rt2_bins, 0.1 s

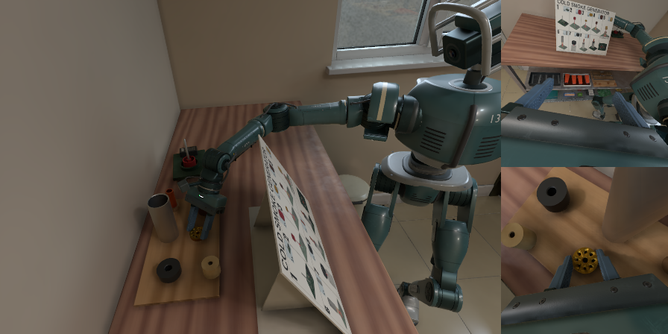R 519 -640 27, 52 -14 -84, -24 -97 1, 45. L 381 234 315, 12 -84 -52, -99 -16 4, 110. Base. Camera 971 -263 644, -74 -33 -58, -37 93 -5

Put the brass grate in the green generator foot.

0 128 128 134 128 128 128 174 128 128 128 128 128 128 0 128 128 128
